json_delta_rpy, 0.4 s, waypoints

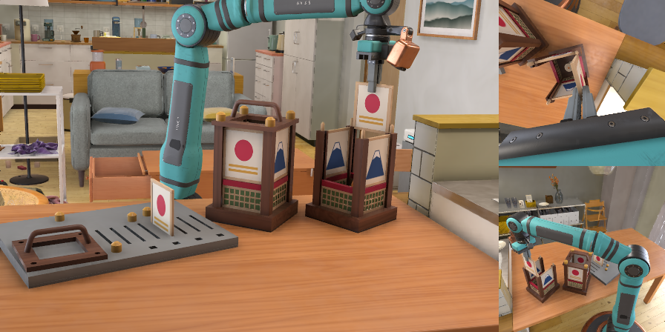R 543 349 344, 0 0 -100, -30 95 0, 5. Camera 1846 -696 519, -86 45 -24, 46 89 3

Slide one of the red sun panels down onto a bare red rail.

{"arm": {"position": {"x": 0.7, "y": 1.0, "z": -69.4}, "rotation": {"roll": -0.2, "pitch": -0.4, "yaw": 0.5}, "grip": 0.04}}
